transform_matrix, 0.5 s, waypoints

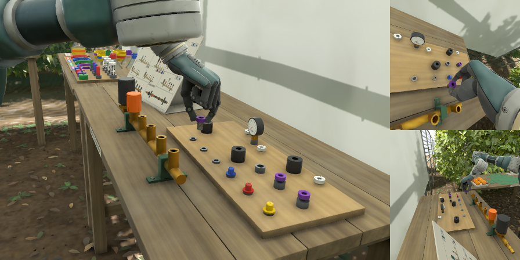R 467 -204 140, 0 -1 -100, 76 -65 0, 8, tips 15 32 124, 16 64 125, 7 44 64, -10 41 57, -22 40 52. Base. Camera 95 -815 369, 48 81 -34, 87 -49 4
matrix: 0.654 0.756 -0.005 0.467 0.756 -0.654 -0.007 -0.204 -0.009 0.001 -1.000 0.140; gripper: 0.008; thumb: 0.015 0.032 0.124; index: 0.016 0.064 0.125; middle: 0.007 0.044 0.064; ring: -0.010 0.041 0.057; little: -0.022 0.040 0.052
base: 0.000 0.000 0.000

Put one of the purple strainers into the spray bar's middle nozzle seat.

matrix: 0.792 0.611 -0.011 0.399 0.611 -0.792 -0.006 -0.157 -0.012 -0.002 -1.000 0.130; gripper: 0.000; thumb: 0.015 0.039 0.123; index: 0.016 0.056 0.123; middle: 0.007 0.045 0.063; ring: -0.010 0.043 0.056; little: -0.022 0.041 0.051
